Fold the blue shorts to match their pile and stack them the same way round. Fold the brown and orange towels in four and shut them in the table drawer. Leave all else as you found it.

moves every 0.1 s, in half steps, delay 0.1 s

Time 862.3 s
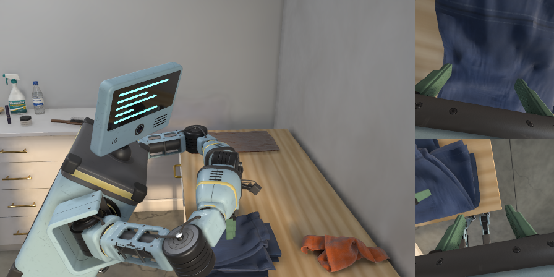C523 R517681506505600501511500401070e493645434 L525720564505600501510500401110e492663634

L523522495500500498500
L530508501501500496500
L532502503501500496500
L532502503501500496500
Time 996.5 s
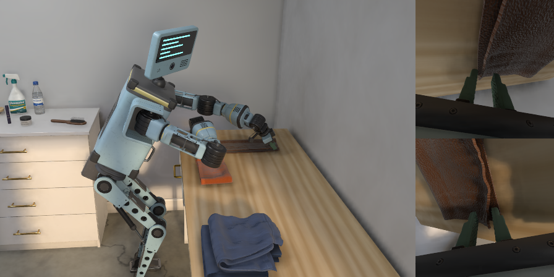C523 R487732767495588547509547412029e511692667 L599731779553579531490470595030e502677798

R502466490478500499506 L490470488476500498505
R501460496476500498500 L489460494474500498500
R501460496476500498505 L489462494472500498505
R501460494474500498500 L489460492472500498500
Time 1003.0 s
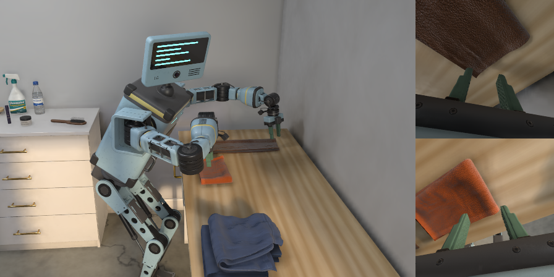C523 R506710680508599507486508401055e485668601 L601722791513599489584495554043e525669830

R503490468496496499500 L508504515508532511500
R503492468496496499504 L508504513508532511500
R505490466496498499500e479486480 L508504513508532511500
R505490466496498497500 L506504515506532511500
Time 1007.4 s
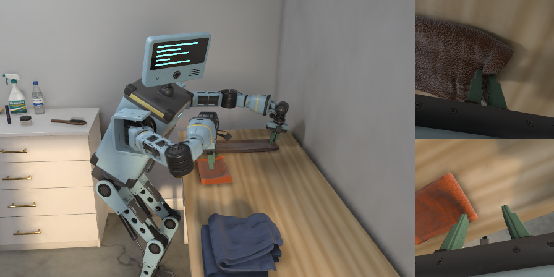C523 R508706666510599502490503401059e477665594 L598732797485599499598515510010e531672820

L478458497499500492500
L472458496500500490500
L468460497502500490500
L466460497501500492500
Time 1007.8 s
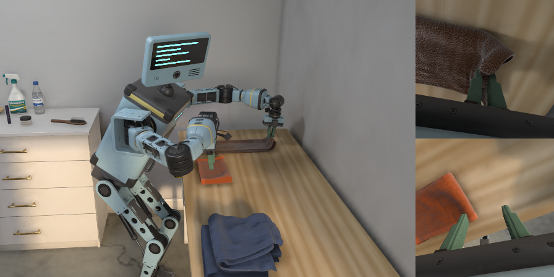C523 R508706666510599502490503401059e477665594 L593723796493600499599507510010e526669829

L459466494499500492500
L449474492500500488500
L442478493502500488500e458486548
L446478494502500488500
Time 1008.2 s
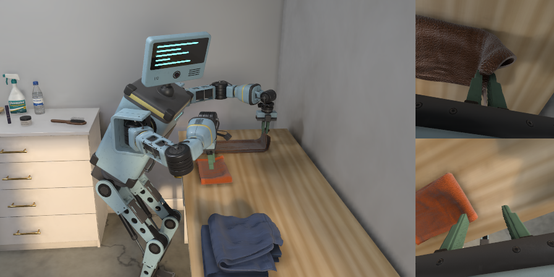C523 R508706666510599502490503401059e477665594 L583717795501600500599499510010e518666839

L466486495
hold
hold
hold
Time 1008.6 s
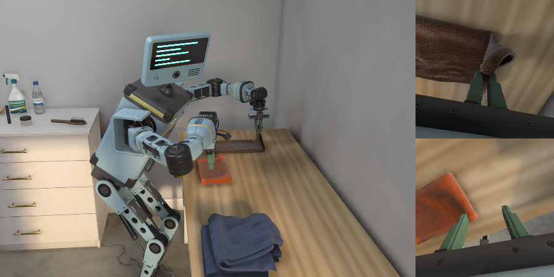C523 R508706666510599502490503401059e477665594 L577714794505600501599495510010e515665842

hold
B497499500
B489496500
B479492500
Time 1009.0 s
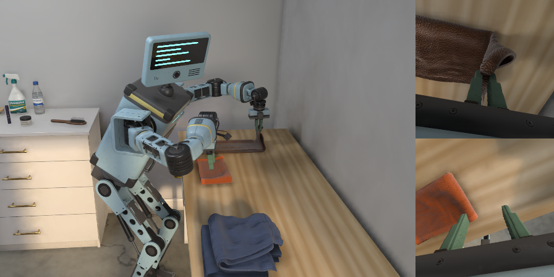C523 R508706666510600502490503401059e475665593 L576715794504600501599496510010e513665842

B468488500
B458484499
B451481499
B445478499
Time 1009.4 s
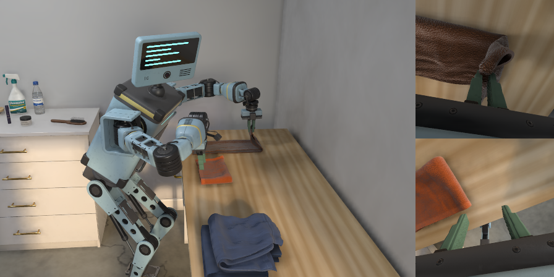C523 R492706664510600502490503401059e457665591 L561715792504600501599496510010e495665840

B441477500
B438476500
B438476499
B440477499
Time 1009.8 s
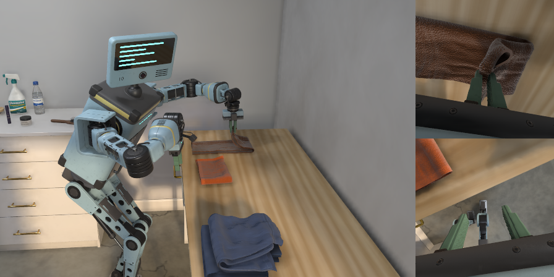C523 R464706660510599502490503401059e429665588 L533714789505600501599495510010e467665836

B444478499
B449480500
B456483500
B464486500
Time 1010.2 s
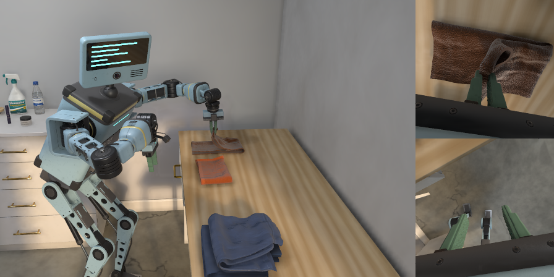C523 R438706657510599502490503401059e404665585 L507714785505600501599495510010e443665833

B473490499
B484494500
B494498500
hold
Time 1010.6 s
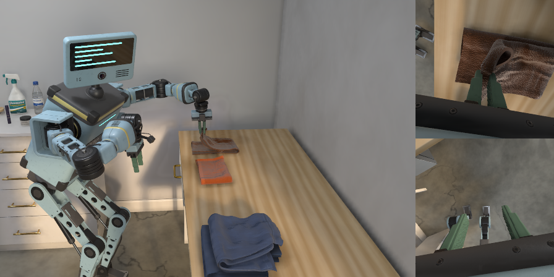C523 R427706656510599502489503401059e396665584 L496714784505600501599495510010e435665832

hold
hold
hold
hold
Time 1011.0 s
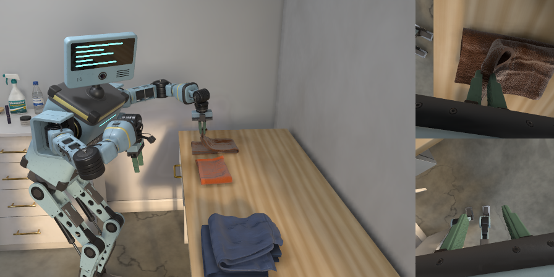C523 R428706656510599502489503401059e396665584 L497714784505600501599495510010e435665832

hold
L500502500500500498500
L492512499502500490500
L484524498501500482500
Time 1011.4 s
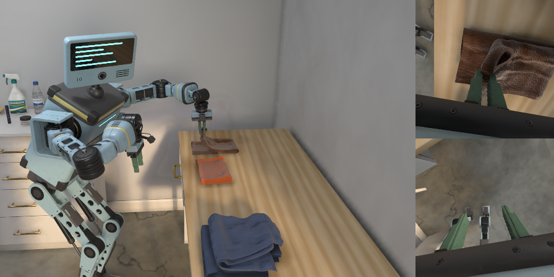C523 R428706656510599502489503401059e396665584 L497715784506600501599494510010e434666833

L480528499501500478500
L480528497501498478500
L483530495501498478500
L483530495501500478500
